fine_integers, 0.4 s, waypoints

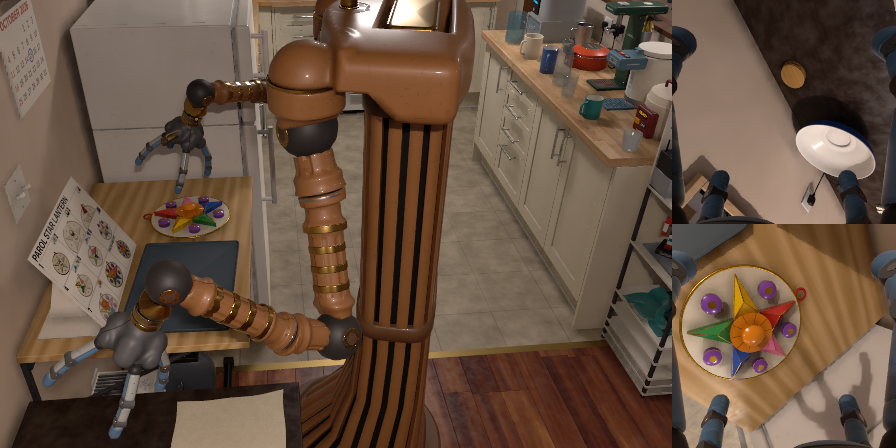R 628 -273 236, 43 -3 -90, 43 -88 23, 195, tips 0 -109 178, 110 0 179, 0 110 179, -110 0 179. L 413 626 246, 52 12 -85, -69 -53 -50, 195, tips 0 110 179, 110 0 179, 0 -110 179, -110 0 179. Base. Camera -169 1426 1192, 13 -83 -55, -99 -16 0
62783,-27277,23560,28472,7229,6248,19540,0,-10924,17842,10960,-5,17912,0,10994,17868,-10993,11,17855,41345,62605,24583,-23931,12720,-5846,19540,0,10976,17883,10983,1,17879,1,-10983,17879,-10981,2,17880,0,0,0

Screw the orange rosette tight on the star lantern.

done
